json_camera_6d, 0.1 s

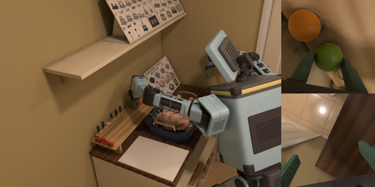R 592 -144 1946, 25 93 27, -96 27 -2, 110. L -60 71 1853, -17 78 60, 27 62 -73, 50. Base. Camera 1097, -7 -87 -49
{"right": {"position": [0.592, -0.144, 1.946], "rotation": [0.095, 0.257, -0.962, -0.963, 0.269, -0.023], "gripper": 0.110}, "left": {"position": [-0.060, 0.071, 1.853], "rotation": [0.949, -0.040, 0.313, 0.268, 0.624, -0.734], "gripper": 0.050}, "base": [0.000, 0.000, 0.000]}

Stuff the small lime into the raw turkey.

{"right": {"position": [0.592, -0.144, 1.945], "rotation": [0.095, 0.258, -0.961, -0.963, 0.268, -0.023], "gripper": 0.110}, "left": {"position": [-0.056, 0.054, 1.840], "rotation": [0.949, -0.040, 0.313, 0.269, 0.623, -0.734], "gripper": 0.047}, "base": [0.000, 0.000, 0.000]}
